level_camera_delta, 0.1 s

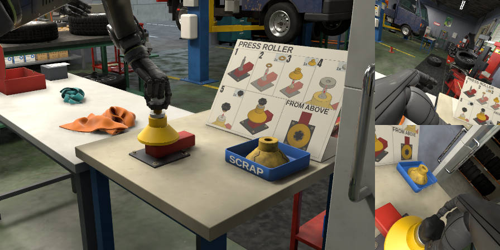R -82 281 997, 0 100 0, 78 0 -63, 25, tips 9 14 104, 15 65 106, 5 38 53, -8 36 47, -18 35 42. L -313 54 1191, 84 47 -28, -33 2 -94, 81, tips 13 10 103, 18 -89 104, 3 -89 105, -11 -90 102, -24 -88 86. Base. Camera 427, 0 32 95, 100 1 0

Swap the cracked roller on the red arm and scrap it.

R499499500500502500501t500499500i499501500m500500500r500500500l500500500 L500500500500500500500 B500500500
